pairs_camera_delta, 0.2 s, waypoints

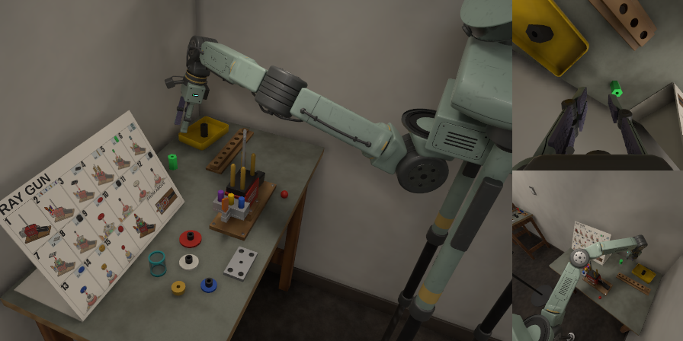R -229 -148 1281, -32 80 50, 30 59 -75, 36. Base. Camera 1571, 6 -79 -61

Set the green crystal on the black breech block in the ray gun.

position x=-10 y=+18 z=-24 rotation rx=+0.7 ry=-9.5 rz=-7.2 | base forward=+0 left=+0 turn_left=+0.0
